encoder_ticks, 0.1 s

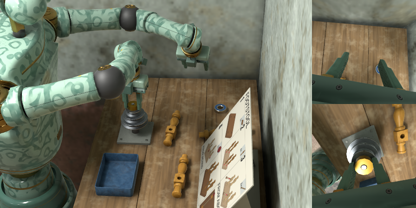R joints 112 -8 -107 89 -103 86 -11, 401 102 894, 0 -1 -100, 98 -19 0, 36. L joints 91 28 -76 75 112 -147 -3, 616 282 939, 9 49 -87, 98 -19 -1, 66. Torso joints 258. Base. Camera 659 -1313 1992, -10 79 -61, 100 9 -5
3320,1963,832,3066,870,3030,1927,36,3084,2366,1183,2896,3326,371,2014,66,258,0,0,2048

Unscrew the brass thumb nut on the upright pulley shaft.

3329,1961,820,3063,895,3002,1605,24,3083,2365,1185,2895,3324,372,2011,66,258,0,0,2048
